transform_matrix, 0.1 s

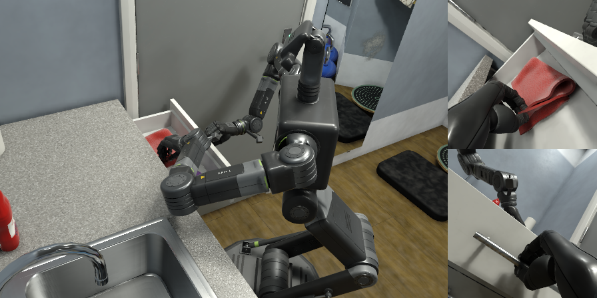R 326 -215 793, 64 51 -58, 45 36 82, 0, tips 15 38 123, 20 46 123, 4 44 121, -12 46 121, -28 53 110. L 447 -94 805, 24 -3 -97, -68 71 -19, 1, tips 15 -47 123, 21 -64 125, 4 -63 125, -13 -58 122, -27 -59 109. Base. Camera 188 1159 1920, 4 -77 -64, -99 -13 9
right matrix: -0.630 0.446 0.636 0.326 0.777 0.364 0.514 -0.215 -0.002 0.818 -0.576 0.793; gripper: 0.000; thumb: 0.015 0.038 0.123; index: 0.020 0.046 0.123; middle: 0.004 0.044 0.121; ring: -0.012 0.046 0.121; little: -0.028 0.053 0.110
left matrix: -0.693 -0.679 0.240 0.447 -0.705 0.708 -0.033 -0.094 -0.148 -0.192 -0.970 0.805; gripper: 0.001; thumb: 0.015 -0.047 0.123; index: 0.021 -0.064 0.125; middle: 0.004 -0.063 0.125; ring: -0.013 -0.058 0.122; little: -0.027 -0.059 0.109
base: 0.000 0.000 0.000

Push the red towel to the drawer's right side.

right matrix: -0.625 0.448 0.639 0.327 0.780 0.359 0.512 -0.216 0.001 0.819 -0.574 0.800; thumb: 0.021 0.078 0.100; index: 0.019 0.030 0.113; middle: 0.005 0.043 0.119; ring: -0.011 0.044 0.120; little: -0.026 0.048 0.108
left matrix: -0.695 -0.675 0.247 0.448 -0.701 0.712 -0.027 -0.093 -0.158 -0.191 -0.969 0.809; gripper: 0.000; thumb: 0.021 -0.086 0.097; index: 0.020 -0.042 0.116; middle: 0.005 -0.050 0.120; little: -0.028 -0.059 0.109
